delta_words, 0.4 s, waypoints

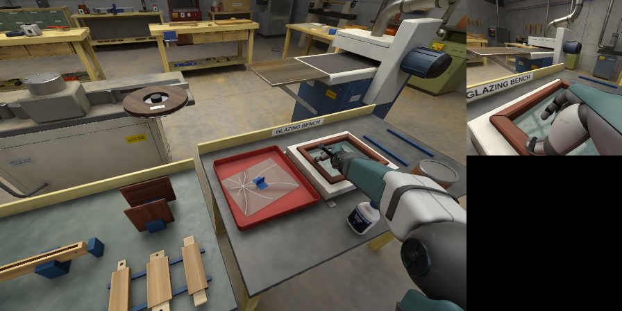R 363 530 563, -30 80 52, 77 -12 63, 22, tips 18 22 124, 15 75 125, 6 44 75. Base. Head 59 43. Camera 621, 0 68 73, 100 0 0

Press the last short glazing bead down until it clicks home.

R right 3 up 21 near 1 tipaway 0 open 4t496497500i500500500m500500500 B500500500
